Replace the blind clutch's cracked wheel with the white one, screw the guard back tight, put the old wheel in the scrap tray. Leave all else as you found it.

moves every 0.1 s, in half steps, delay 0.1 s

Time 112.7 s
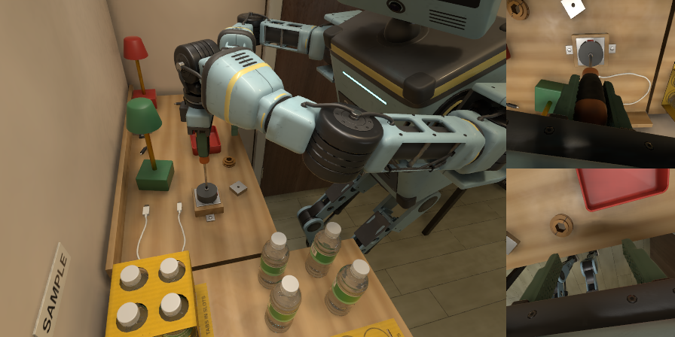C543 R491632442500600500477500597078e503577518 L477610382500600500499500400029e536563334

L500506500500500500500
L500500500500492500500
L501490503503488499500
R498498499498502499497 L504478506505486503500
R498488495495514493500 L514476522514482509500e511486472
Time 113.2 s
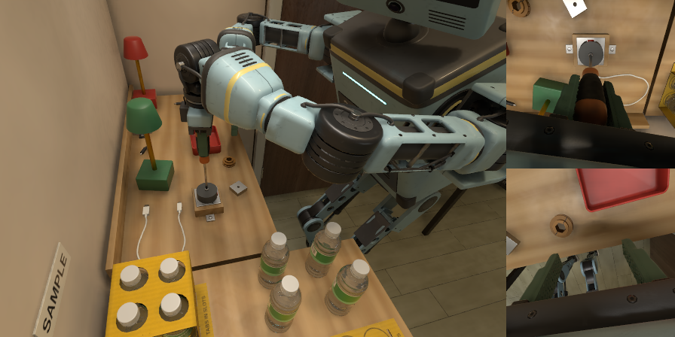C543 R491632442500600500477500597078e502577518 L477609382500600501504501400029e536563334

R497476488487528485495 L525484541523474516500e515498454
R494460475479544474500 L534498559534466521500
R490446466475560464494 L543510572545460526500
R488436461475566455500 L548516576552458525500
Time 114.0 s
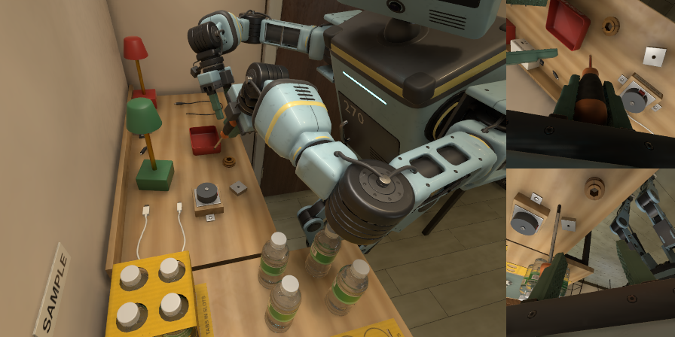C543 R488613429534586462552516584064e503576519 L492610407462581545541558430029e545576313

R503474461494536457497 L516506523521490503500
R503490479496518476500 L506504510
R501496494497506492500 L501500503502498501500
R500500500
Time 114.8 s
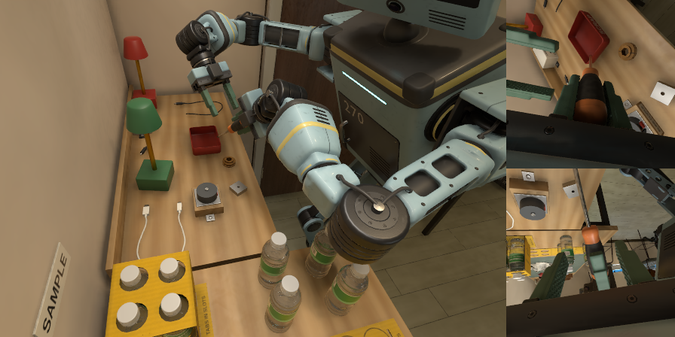C543 R487606421546570446576500565061e502577517 L497611414454570554545571446029e547584312

R514518489
R520528481
R522532477
R520532476
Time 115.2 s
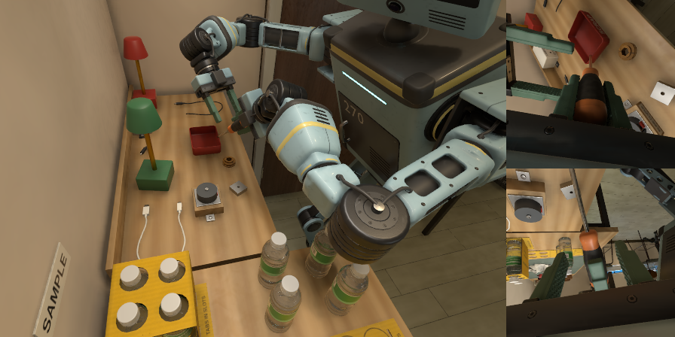C543 R491610418546571446576500565061e501578516 L497611414454570554545571446029e547584312

R519528478
R515520483
R509514491
hold
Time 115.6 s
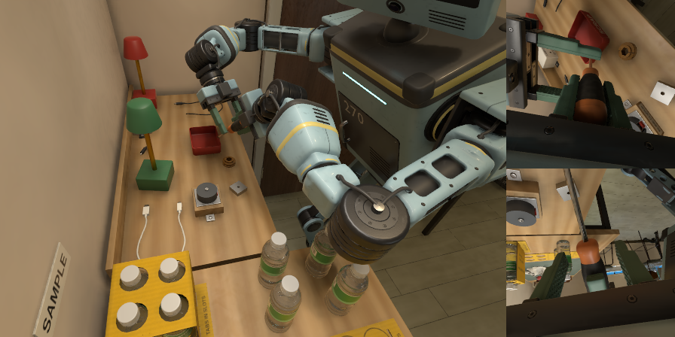C543 R495616414546571446576500565061e501581514 L497611414454570554545571446029e547584312

R501502498
R500500500500500500460
R500500500500500500460
R500500500500500500460
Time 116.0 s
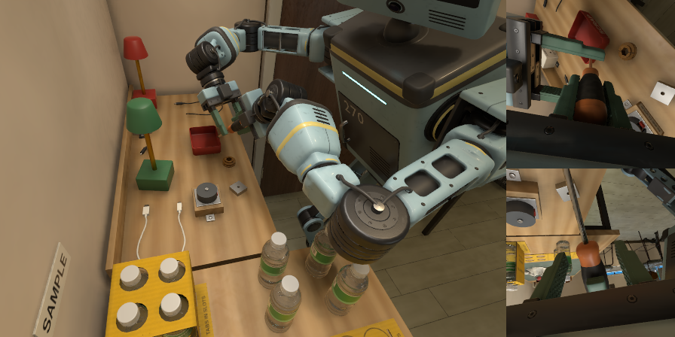C543 R495616414546571446576500565053e501581514 L497611414454570554545571446029e547584312

R500500500500500500460
R500500500500500500468
hold
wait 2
L500500500500500500531
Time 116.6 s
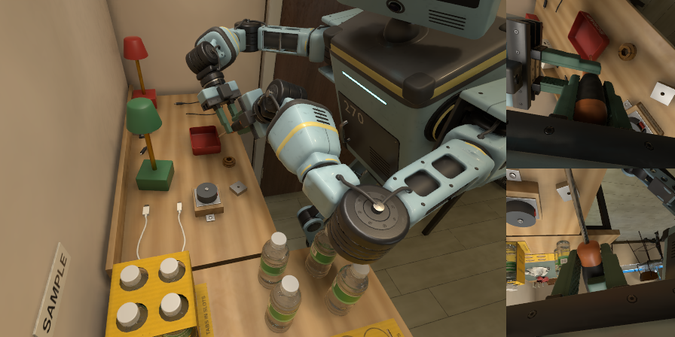C543 R495616414546571446576500565027e501582514 L497611414454570555545571446029e547584312

hold
hold
L500500500
hold
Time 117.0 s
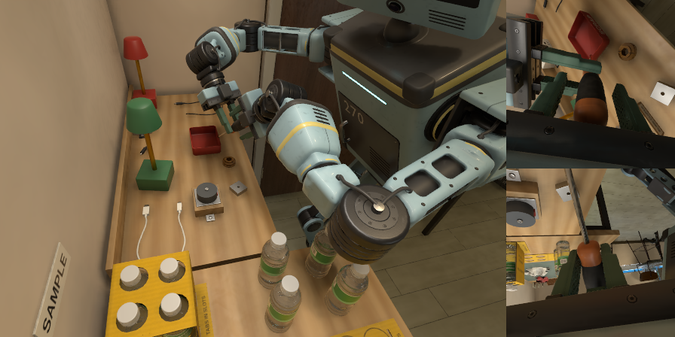C543 R495616414546571446576500565027e501582514 L497611414454570555545571446060e547584312

hold
L506490492
L518474480
L530456466
L539444452
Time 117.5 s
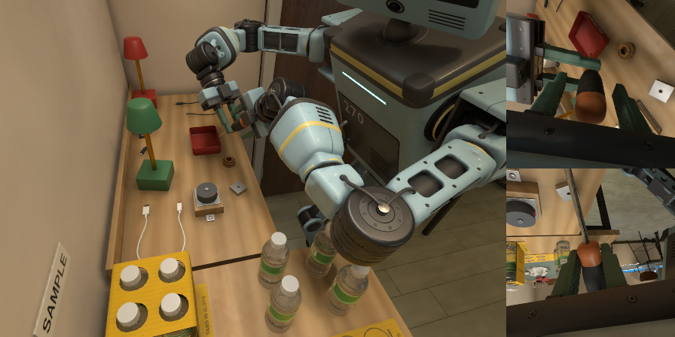C543 R495616414546570446576500565027e501582514 L498609412454570555545571446060e548583310

R498500504 L544442441
R497500512502500501500 L545450430
R488502534506500505500 L539464432
R479506563511500510500 L528478447e546484455
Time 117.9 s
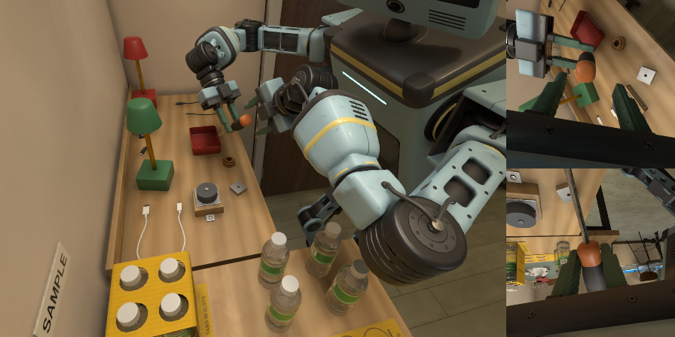C543 R494616415546571446576500565027e501581515 L508597399454570554545571447060e557577298

R471510588514500511500e529480550 L517490468
R467512606518502513500e535478552
R463516613520502514500e537482551
R463520613520502514500e537488547
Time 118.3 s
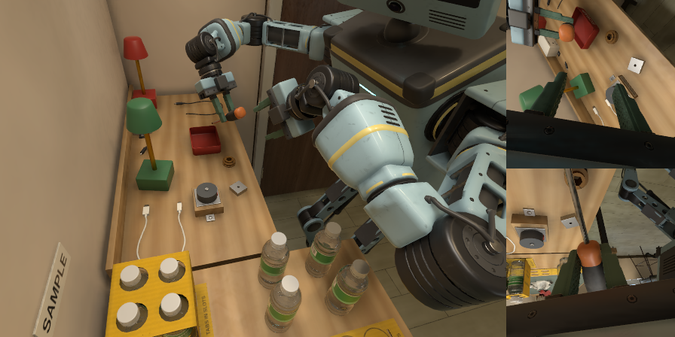C543 R488618433539580454577500564027e507578525 L512594391454570555545571446060e564574291

R463522613520502514500e540488546 L498500499
R464526611519500516500
R462530611519500516500
R463536609520502514500
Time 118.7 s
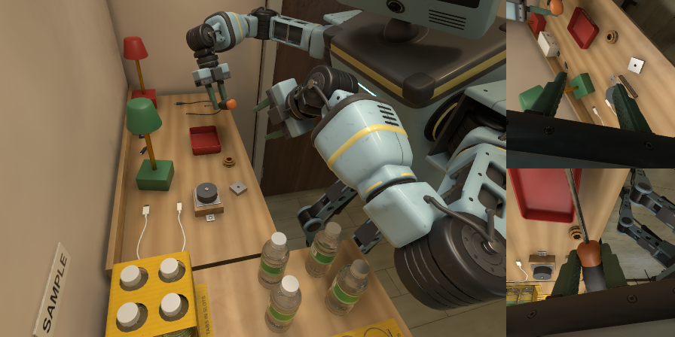C543 R479624461528590467577499563027e518575537 L512594391454570555545571446060e564574291

R464542607520502514500
R466550603519502516500
R467558597519502516500
R471570588519502516500
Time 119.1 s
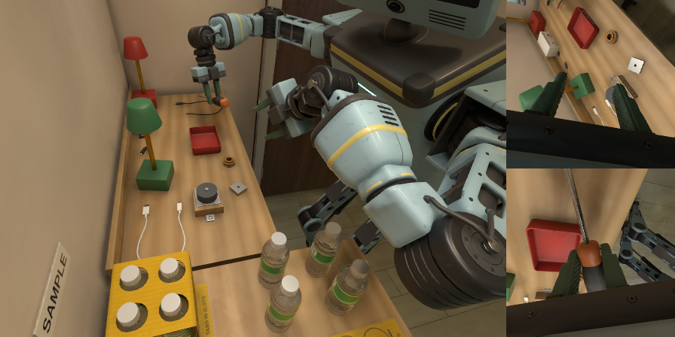C543 R471634485517597480579499562027e524576542 L512594391454570555546571446060e564574291

R474580572517502515500
R481584553515502514500
R488574534513502511500
R492554516507502508500
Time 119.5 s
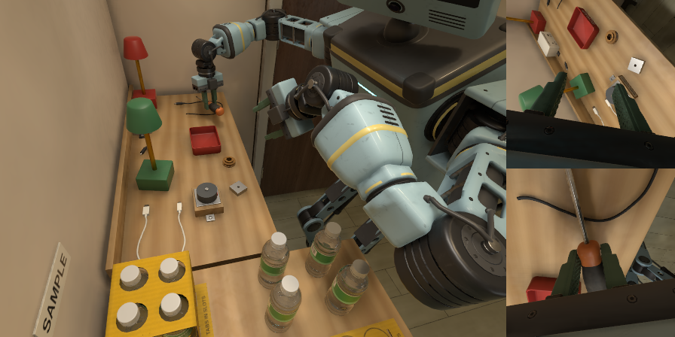C543 R466652499507600493579499561027e526579543 L512594391454570554546571446060e564574291

R496534505505500504500
R500518500
R501508498
hold
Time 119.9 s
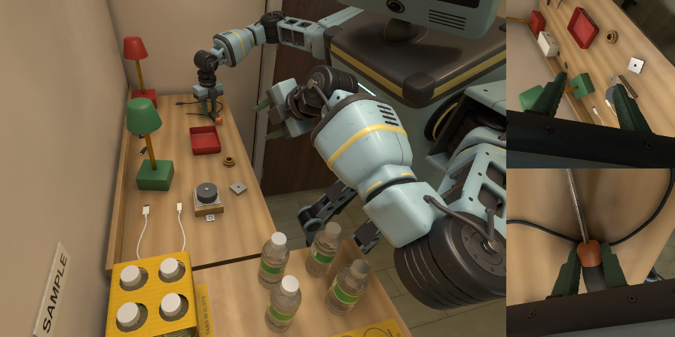C543 R466659500504600495579500561027e526580543 L512594391454570554546571446060e564574291

hold
R500500500500500500533
hold
hold
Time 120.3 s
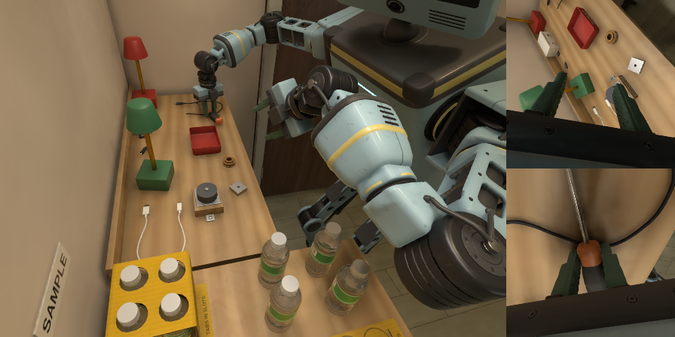C543 R466659500504600495579500561033e526580543 L512594391454570554546571446060e564574291

hold
R500498500
R501484498
R503466495500498500500
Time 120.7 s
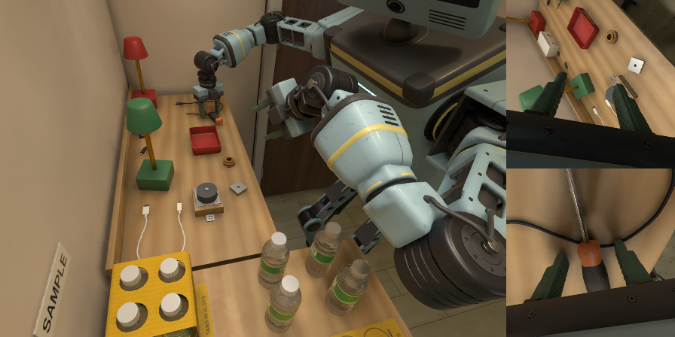C543 R466659500504600495579500561060e526580543 L512594391454570555546571446060e564574291

R507452477499490502500
R515448454501482503503e493484497
R524456427502474501500
R530468406501466503500
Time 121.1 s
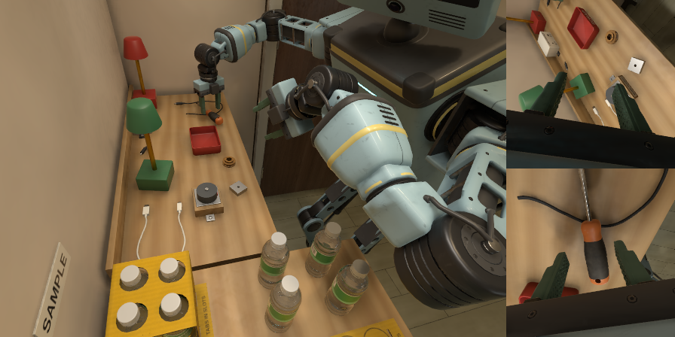C543 R468648493503600496573501568063e525577542 L512594391454570554546571446060e564574291

R533482394501464503500
R535490390501464503504
R537496391502464501500
R537500391502464501500e444508442
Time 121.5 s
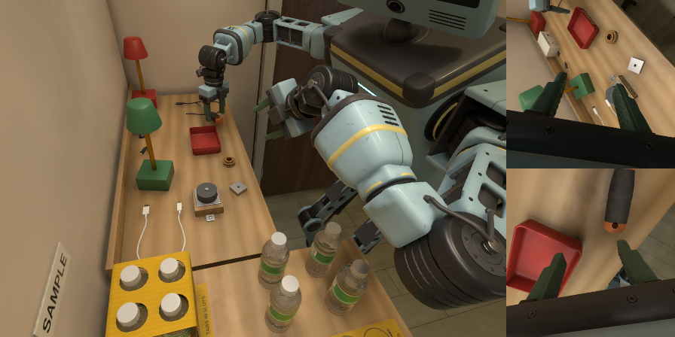C543 R475644473502600497555501584067e518579537 L512594391454570554546571446060e564574291

R535504390501464503500e443508435
R535506390501464503500e444512427
R535510390500464500500e446514419
R535512395500466500500
